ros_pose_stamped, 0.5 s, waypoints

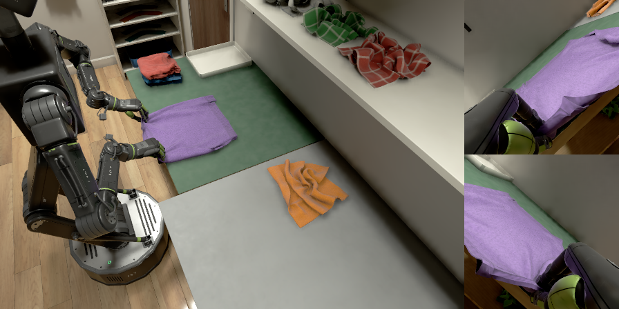R 309 -117 831, 37 8 -93, 91 19 37, 0, tips 14 38 125, 19 50 125, 4 48 125, -12 47 122, -28 49 109. L 307 116 828, 36 -8 -93, -91 20 -37, 0, tips 14 -39 125, 19 -51 126, 4 -50 125, -13 -47 122, -28 -49 109. Base. Camera 224 -1000 1803, 28 59 -76, 90 -43 0
right_pose: {position: {x: 0.3085, y: -0.1169, z: 0.8311}, orientation: {x: 0.619, y: 0.762, z: 0.149, w: 0.119}}
right_gripper: {position: 0.0000}
right_thumb: {thumb_x: 0.0143, thumb_y: 0.0380, thumb_z: 0.1251}
right_index: {index_x: 0.0187, index_y: 0.0502, index_z: 0.1255}
right_middle: {middle_x: 0.0043, middle_y: 0.0476, middle_z: 0.1254}
right_ring: {ring_x: -0.0124, ring_y: 0.0469, ring_z: 0.1221}
right_little: {little_x: -0.0280, little_y: 0.0489, little_z: 0.1095}
left_pose: {position: {x: 0.3068, y: 0.1164, z: 0.8283}, orientation: {x: -0.616, y: 0.765, z: -0.146, w: 0.118}}
left_gripper: {position: 0.0000}
left_thumb: {thumb_x: 0.0137, thumb_y: -0.0390, thumb_z: 0.1252}
left_index: {index_x: 0.0195, index_y: -0.0514, index_z: 0.1258}
left_middle: {middle_x: 0.0045, middle_y: -0.0501, middle_z: 0.1254}
left_ring: {ring_x: -0.0126, ring_y: -0.0472, ring_z: 0.1219}
left_little: {little_x: -0.0279, little_y: -0.0494, little_z: 0.1093}
base: {forward: 0.0000, left: 0.0000, turn_left: 0.000}

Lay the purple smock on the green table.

right_pose: {position: {x: 0.3074, y: -0.1173, z: 0.8293}, orientation: {x: 0.618, y: 0.763, z: 0.148, w: 0.117}}
right_thumb: {thumb_x: 0.0179, thumb_y: 0.0669, thumb_z: 0.1125}
right_index: {index_x: 0.0195, index_y: 0.0336, index_z: 0.1188}
right_middle: {middle_x: 0.0050, middle_y: 0.0406, middle_z: 0.1215}
right_ring: {ring_x: -0.0124, ring_y: 0.0477, ring_z: 0.1220}
left_pose: {position: {x: 0.3068, y: 0.1164, z: 0.8263}, orientation: {x: -0.616, y: 0.765, z: -0.145, w: 0.117}}
left_thumb: {thumb_x: 0.0182, thumb_y: -0.0684, thumb_z: 0.1124}
left_index: {index_x: 0.0195, index_y: -0.0345, index_z: 0.1190}
left_middle: {middle_x: 0.0049, middle_y: -0.0427, middle_z: 0.1215}
left_little: {little_x: -0.0278, little_y: -0.0494, little_z: 0.1093}
base: {forward: -0.0001, left: 0.0000, turn_left: 0.000}
